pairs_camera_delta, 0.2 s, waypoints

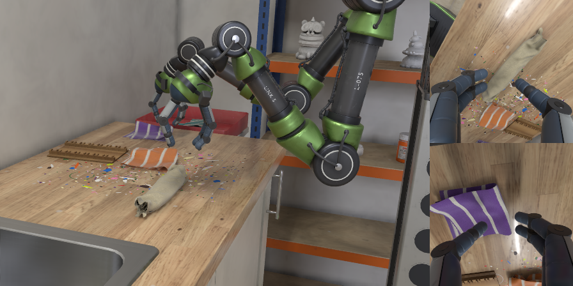R -151 -77 1591, -5 96 27, 95 13 -27, 42, tips 0 -30 146, 12 29 146, -12 29 147. L -65 -5 1070, -14 94 30, -94 -3 -34, 42, tips 0 30 145, 12 -29 147, -12 -29 147. Base. Camera 1330, 5 -96 -27

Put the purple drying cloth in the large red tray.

R: position x=-4 y=+30 z=+10 rotation rx=+0.0 ry=+1.0 rz=+0.1 grip=-1 thumb thumb_x=+0 thumb_y=+0 thumb_z=+0 index index_x=+0 index_y=+0 index_z=+0 middle middle_x=+0 middle_y=+0 middle_z=+0 | L: position x=+1 y=+0 z=+1 grip=-1 index index_x=+0 index_y=+0 index_z=+0 middle middle_x=+0 middle_y=+0 middle_z=+0 | base forward=+0 left=+0 turn_left=+0.0
